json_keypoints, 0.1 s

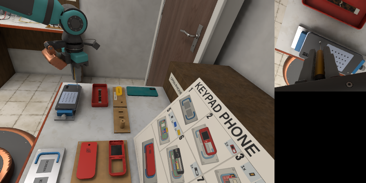R 424 245 96, 0 0 -100, 74 -67 0, 14. Camera 628 -303 450, 8 82 -57, 99 1 15
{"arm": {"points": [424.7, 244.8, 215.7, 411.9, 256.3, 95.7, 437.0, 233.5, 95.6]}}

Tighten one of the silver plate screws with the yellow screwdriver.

{"arm": {"points": [424.2, 245.3, 216.6, 416.5, 252.0, 96.6, 431.4, 238.3, 96.6]}}
